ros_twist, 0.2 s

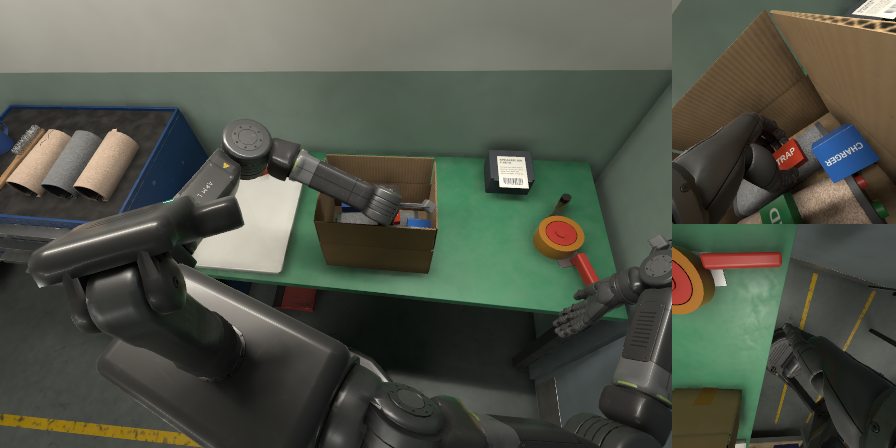R 432 -409 152, 4 90 -43, -22 -41 -88, 27, tips 56 104 75, 26 141 100, 4 150 106, -18 145 98, -40 123 85. L 511 -13 95, 0 0 -100, -94 -34 0, 35, tips 15 -20 124, 20 -71 125, 4 -70 125, -12 -69 122, -27 -67 109. Base. Camera -4 -224 945, 42 33 -84, 46 -88 -12

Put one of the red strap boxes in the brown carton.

right_twist: {linear: {x: 0.000, y: 0.000, z: 0.000}, angular: {x: 0.00, y: 0.00, z: 0.00}}
right_gripper: {position: 0.027}
right_thumb: {thumb_x: 0.000, thumb_y: 0.000, thumb_z: 0.000}
right_index: {index_x: 0.000, index_y: 0.000, index_z: 0.000}
right_middle: {middle_x: 0.000, middle_y: 0.000, middle_z: 0.000}
right_ring: {ring_x: 0.000, ring_y: 0.000, ring_z: 0.000}
right_little: {little_x: 0.000, little_y: 0.000, little_z: 0.000}
left_twist: {linear: {x: 0.003, y: 0.001, z: 0.114}, angular: {x: 0.00, y: 0.00, z: 0.00}}
left_gripper: {position: 0.036}
left_thumb: {thumb_x: 0.000, thumb_y: 0.046, thumb_z: 0.008}
left_index: {index_x: 0.000, index_y: -0.028, index_z: 0.005}
left_middle: {middle_x: -0.001, middle_y: -0.021, middle_z: 0.005}
left_ring: {ring_x: 0.003, ring_y: -0.010, ring_z: 0.000}
left_little: {little_x: 0.000, little_y: 0.000, little_z: 0.000}
cmd_vel: {linear: {x: 0.000, y: 0.000}, angular: {z: 0.00}}
